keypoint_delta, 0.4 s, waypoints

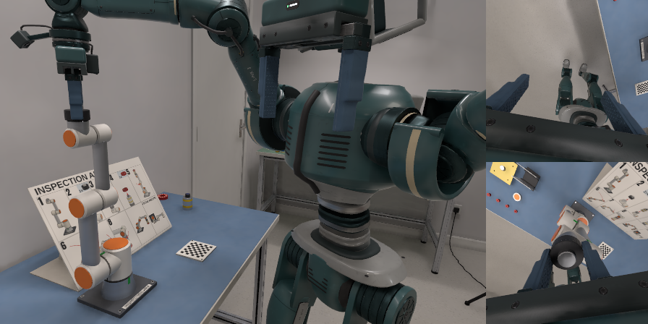R -334 67 620, 0 100 0, -43 0 90, 44. L 66 27 343, 0 100 0, -55 0 84, 110. Base. Camera 1348, 1 25 97, 100 -4 0

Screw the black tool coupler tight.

R499501501447500506555500493 L500500500
